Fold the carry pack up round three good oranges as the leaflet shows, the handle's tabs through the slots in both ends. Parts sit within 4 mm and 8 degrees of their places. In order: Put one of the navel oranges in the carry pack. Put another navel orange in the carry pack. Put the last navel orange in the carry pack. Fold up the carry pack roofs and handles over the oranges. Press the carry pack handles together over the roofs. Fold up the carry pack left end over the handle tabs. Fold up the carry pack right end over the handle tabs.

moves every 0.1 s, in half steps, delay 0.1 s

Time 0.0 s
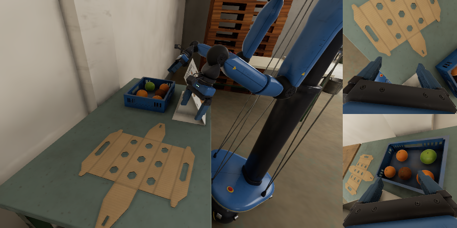C532 R507582513435564460475531592094e621554514 L529585390473596497451488586094e619555400

hold
R500494500 L500494500
R500482500e500482500 L500482500e500482500
R500470500e500468500 L500470500e502468500
R502470500e500466500 L502470500e502466500
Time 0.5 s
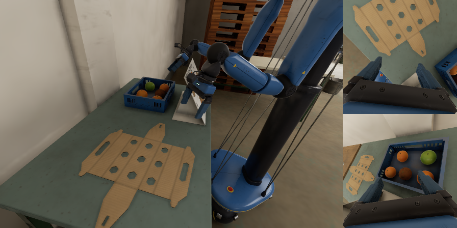C532 R506578513435565460475531592094e621551514 L528580390472596497451488586094e619552400

R502482500e500480500 L502482500e502480500
hold
L500500500
hold
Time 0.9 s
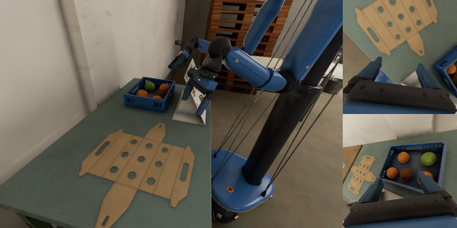C532 R507576513435565460475531592094e621548514 L529579390473596497451488586094e619549400

hold
hold
B502502502
B506508508
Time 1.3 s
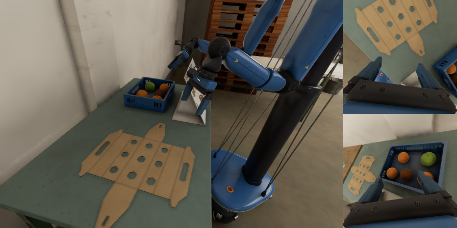C532 R506576512435564460474531591094e621548514 L529578389472596497450488586094e619549400

B511515516
B517523523
B522530530
B526536536
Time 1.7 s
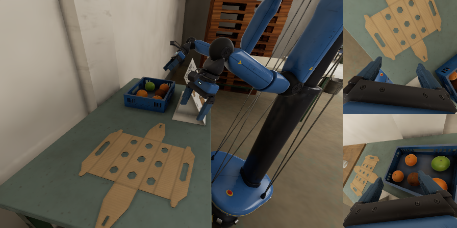C532 R493576490438564455467532589094e609548503 L525578369473596495444488582094e616549389

B528540541
B531544545
B532547547
B533548548
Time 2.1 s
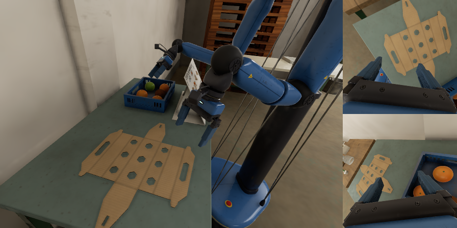C532 R477576453444564448457532584094e589548478 L523578337474596492434488574094e610549366

B533547548
B532545546
B530543543
B527538539
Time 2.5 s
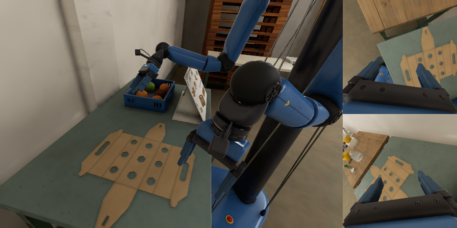C532 R463577403453565440444531577094e572548449 L527579296475596488423488563094e608549341

B523532534
B519526527
B514519520
B509512512
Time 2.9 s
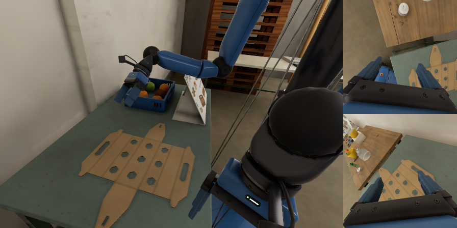C532 R459576378458565437439531573094e563548430 L531579276476596486419488557094e609549326

hold
hold
hold
hold
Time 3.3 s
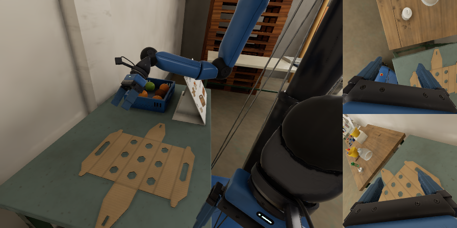C532 R459576379458564436438531572094e562548428 L531578277476596486419488557094e609549324

hold
hold
hold
hold
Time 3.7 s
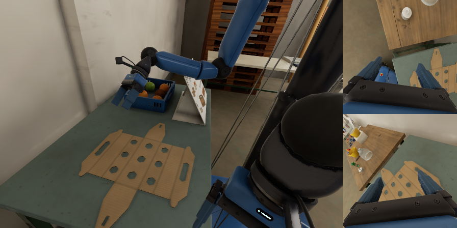C532 R459576378458565436438531572094e562548428 L531579276476596486419488557094e609549324

hold
R500498508500500500492 L500498504500498502500
R501494536506502500500 L500500512504484512500
R500492570510504500500 L499500518511468522500
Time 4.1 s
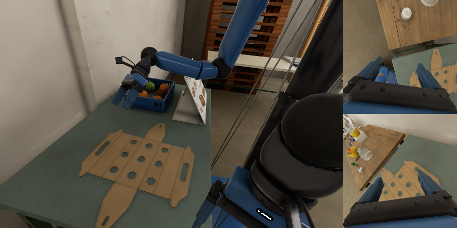C532 R459576384457566439439529574094e563548429 L531579278472595486415482550094e611549325

R499490600514506500500 L499500526517456531500
R500488618518506499500 L499500532521450539500
R500490628518506497500 L499500534527448541500
R501494630518508497500 L497498534531448539500
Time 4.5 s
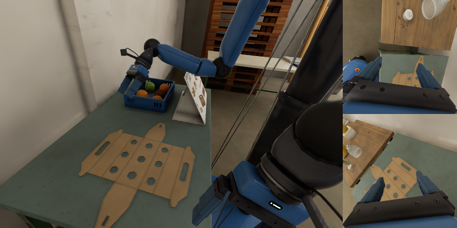C532 R459574406456573448442522579086e563548432 L531579284453588488412455516094e623550333

R498498628518506495500 L497498534537450537500
R498502628518506495500 L499500532541452535500
R498506628516506493500 L499500530545454532500
R500512628516506493500 L499500532549458530500
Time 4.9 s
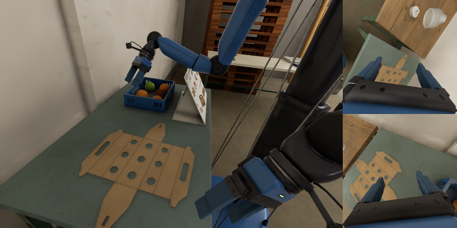C532 R459574438456581460447513584086e559547437 L530579292433574493433436462094e633548340

R500518628518506493500 L501500534553460526500
R502524626518506491500 L501500532557460522500
R500530626518504489500 L501500532559462518500
R500538624516504487500 L503500532561464514500
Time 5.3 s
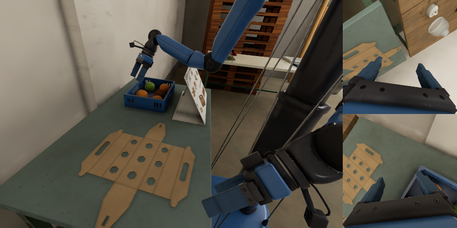C532 R459579462460587471450506587086e553545445 L530579298424565500457450425094e639546345

R502550618516506487500 L503502532562466510500
R504560610518506485500 L503502532564468506500
R503568592515504483500 L503502532564470500500
R503572572513504484500 L503502532564470496500
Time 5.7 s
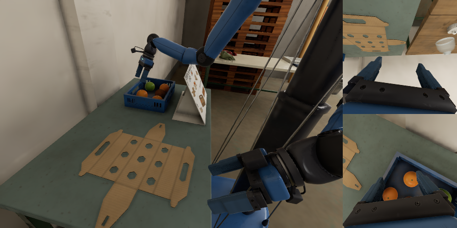C532 R460592485469593481454502589086e546540453 L531579305420559510481492402094e642545348

R504564546512504486500 L505504532566470490500
R503550524510502490500 L505504530566472486500
R500530508506502494500 L505504530563472484500
R498512502 L505504530563472480500
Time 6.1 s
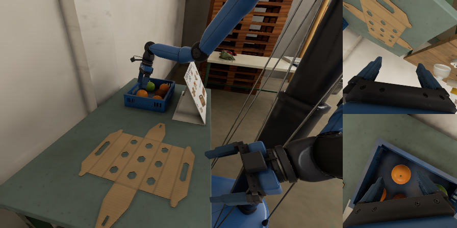C532 R460603492476596488456501590086e541537457 L532580313422559523509546411094e642545348

R500504500 L507504530563472476500
L507504530561474472500
L507504530559474468500
L507504530557474464500
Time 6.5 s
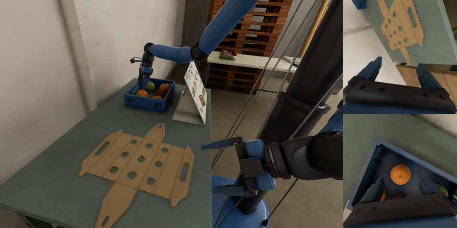C532 R460604492476596488456500590086e541537457 L534581319429561534534572440094e640546346

L507504530555474462500
L509504528553474460500
L509504528553474458500
L507502528551472456500
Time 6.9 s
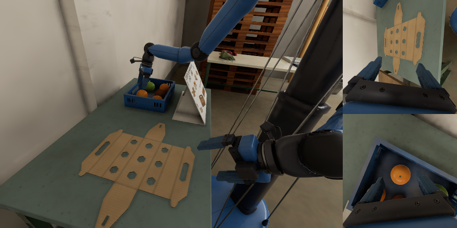C532 R460604492476596488456500590086e541537457 L535582326441565548568572487094e637547343

L507502528550474454500
L507502528548474452500
L509502528548474450500
L509500526546476452500
